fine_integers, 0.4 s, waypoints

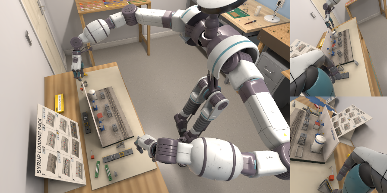R 808 -400 970, 2 6 -100, 44 90 6, 12, tips 21 35 153, 23 81 155, 8 55 93. L 542 400 1081, 0 0 -100, -42 91 0, 51, tips 22 -22 153, 30 -93 155, 6 -94 155. Base. Camera 686 809 1958, -21 -64 -74, -95 31 -1
80818,-40022,97045,7071,30502,961,1209,2139,3544,15301,2340,8107,15459,825,5479,9322,54154,39999,108136,-6754,30667,-3,5087,2178,-2213,15328,3013,-9330,15470,596,-9350,15464,0,0,0

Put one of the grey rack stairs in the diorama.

79684,-38606,94212,7085,30492,971,1251,2146,3510,15309,2275,8108,15477,816,5489,9301,54135,39961,108156,-6915,30671,-54,5084,2193,-2162,15331,3010,-9333,15467,600,-9388,15460,-51,19,4
